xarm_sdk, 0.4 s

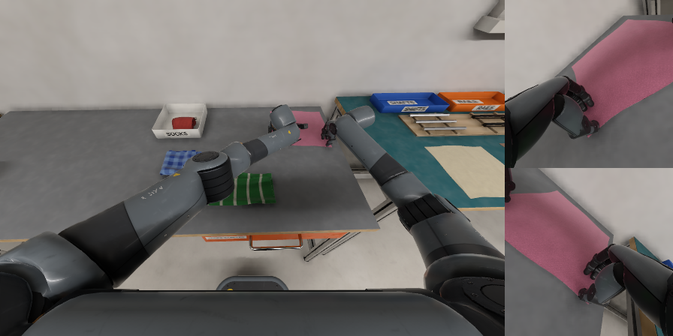R 716 -350 818, 0 -1 -100, 100 0 0, 29, tips 17 24 124, 26 69 125, 6 69 124, -15 70 121. L 722 -119 818, 0 0 -100, -100 -1 0, 29, tips 17 -24 124, 26 -69 124, 6 -70 124, -15 -70 121. Base. Head 0 52. Camera 125 0 1361, 62 0 -79, 0 -100 0
right.set_servo_cartesian([715.7, -350.4, 817.8, -179.9, 0.5, 90.3])
right.set_gripper_position(256)
right.move_thumb(16.8, 23.8, 123.7)
right.move_index(25.5, 69.2, 124.9)
right.move_middle(5.6, 69.3, 124.3)
right.move_ring(-14.7, 70.0, 120.7)
left.set_servo_cartesian([722.3, -119.3, 818.2, 179.9, 0.0, -89.5])
left.set_gripper_position(257)
left.move_thumb(16.9, -24.0, 123.6)
left.move_index(25.6, -69.2, 124.5)
left.move_middle(5.6, -69.9, 124.3)
left.move_ring(-14.6, -70.0, 121.2)
base.move(0.0, 0.0, 0.0)
head.move(-0.1, 52.0)

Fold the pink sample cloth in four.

right.set_servo_cartesian([715.1, -350.5, 809.7, -179.9, 0.5, 90.2])
right.move_thumb(16.7, 23.9, 123.7)
right.move_index(25.7, 69.2, 124.9)
right.move_middle(5.6, 69.3, 124.4)
left.set_servo_cartesian([721.4, -119.5, 809.4, 180.0, 0.0, -89.5])
left.set_gripper_position(259)
left.move_thumb(17.0, -23.7, 123.6)
left.move_index(25.7, -69.2, 124.5)
left.move_middle(5.6, -70.2, 124.3)
left.move_ring(-14.9, -70.5, 121.2)
head.move(0.0, 52.0)
